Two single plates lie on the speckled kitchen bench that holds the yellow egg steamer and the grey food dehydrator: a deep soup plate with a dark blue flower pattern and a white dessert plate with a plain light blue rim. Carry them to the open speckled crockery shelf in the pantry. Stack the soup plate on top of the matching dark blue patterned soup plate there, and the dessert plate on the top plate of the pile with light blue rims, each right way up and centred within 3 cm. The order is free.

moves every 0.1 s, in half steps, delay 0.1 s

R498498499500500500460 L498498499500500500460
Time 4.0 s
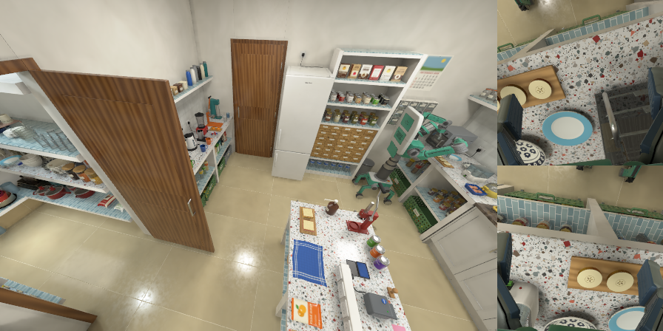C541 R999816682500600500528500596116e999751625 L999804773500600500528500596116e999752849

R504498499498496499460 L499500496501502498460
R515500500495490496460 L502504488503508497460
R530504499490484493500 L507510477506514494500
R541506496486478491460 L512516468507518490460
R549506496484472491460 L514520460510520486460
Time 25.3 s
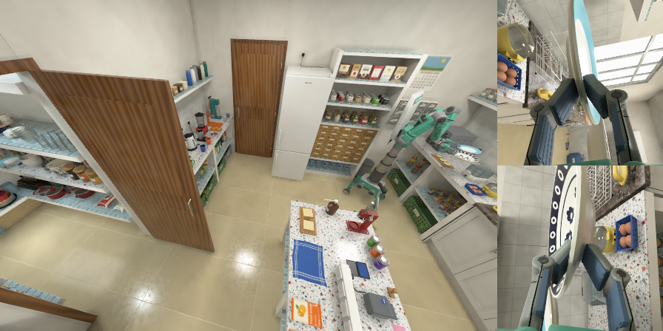C541 R999767614557525422485597520008e991681656 L999767647559504419502400497008e999688721

B508462430
B508459427
B508457424
B508455421
B508454420
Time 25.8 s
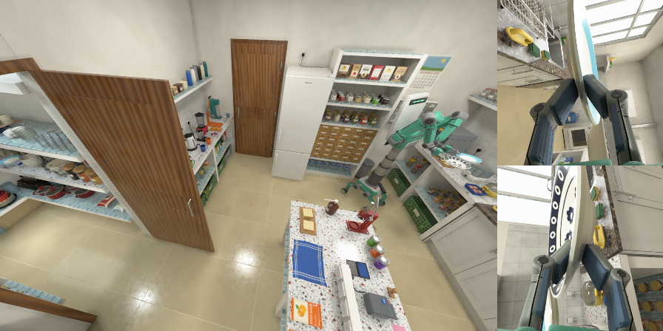C541 R999767590532525409491597523008e956681652 L999767609534504406501400496008e999688682

B508454420
B509455421
B509456424
B508458426
B507461431
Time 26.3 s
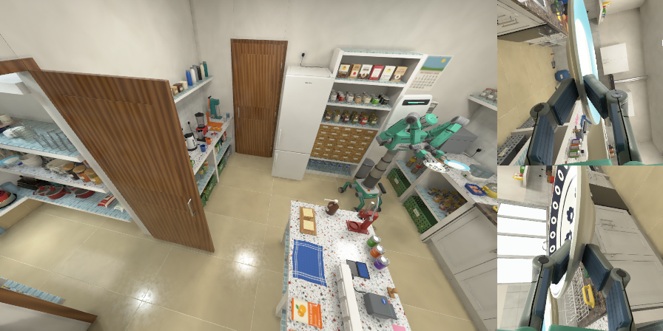C541 R958767580504525403499597525008e918681658 L999767582505504400500400496008e999688650

B507464436
B507467442
B506471449
B505475456
B504480464
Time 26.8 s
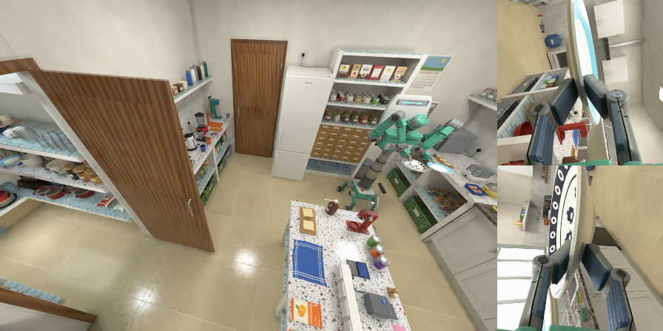C541 R914767584484525405504597525008e893681669 L970767575484504401499400496008e999688634

B503486474
B503491483
B502495491
B502498495
B504498492
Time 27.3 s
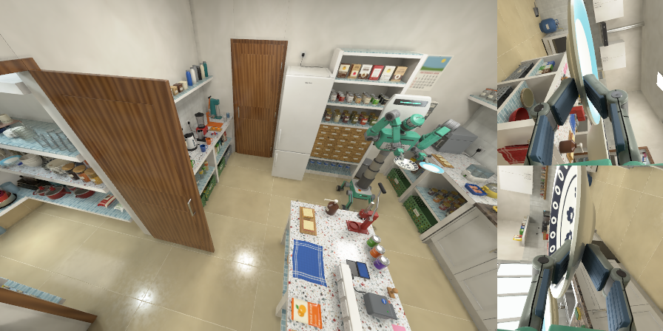C541 R903767587478525406505597525008e888681673 L958767574477504403499400496008e999688630

B509496485
B513493476
B517491468
B521489461
B525488454
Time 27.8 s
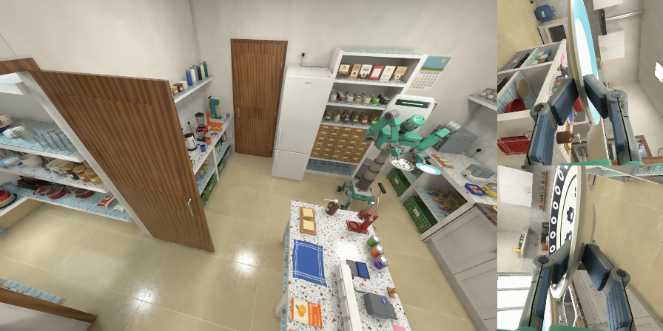C541 R888767586468525409508597524008e879681673 L941767568468504405499400496008e995688619

B528486448
B531484443
B534483437
B536482431
B538480427
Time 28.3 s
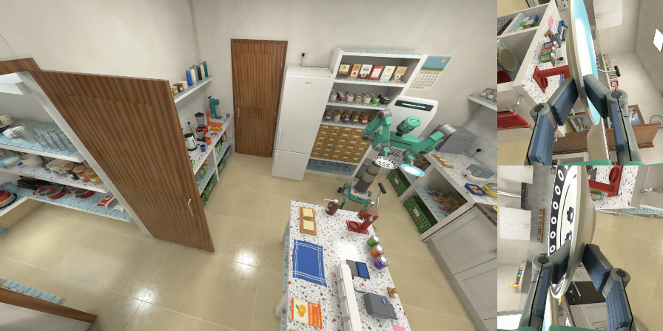C541 R851767591448525418513597522008e862681678 L898767561447504415498400497008e963688598

B540478424
B541478422
B542477420
B543476418
B543476418
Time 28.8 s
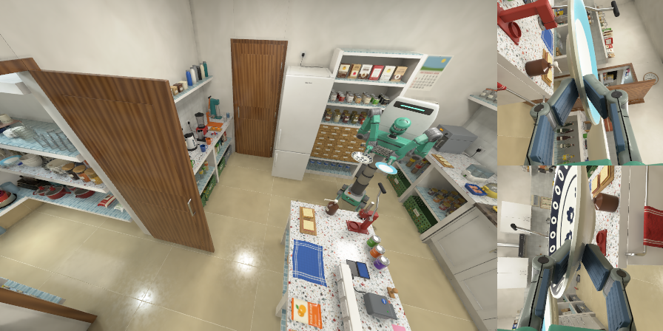C541 R805767610426525437519597517008e842681690 L842767567424504435497400498008e914688584

B543477418
B542477420
B542478421
B540479424
B538479427
